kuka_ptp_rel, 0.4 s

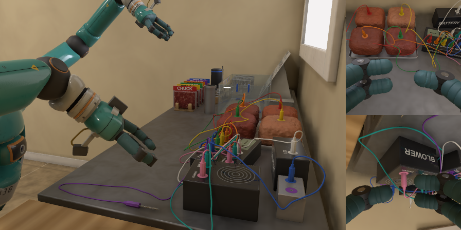R joints 114 99 -64 140 69 -69 -23, 516 -232 125, 72 11 -68, -16 99 -1, 23, tips 0 -20 129, 12 19 130, -12 19 131. L joints 139 91 -65 88 -74 78 -83, 596 293 349, 66 -35 -66, -48 -88 0, 22, tips 0 20 130, 12 -20 131, -12 -19 130. Torso joints 347. Base. Camera 502 -750 346, 10 96 -26, 99 -11 -1

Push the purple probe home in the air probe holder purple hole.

R: PTP_REL {A1 1.44, A2 -8.21, A3 0.02, A4 -4.98, A5 12.91, A6 -12.16, A7 17.73}
L: GRIP(22.1)
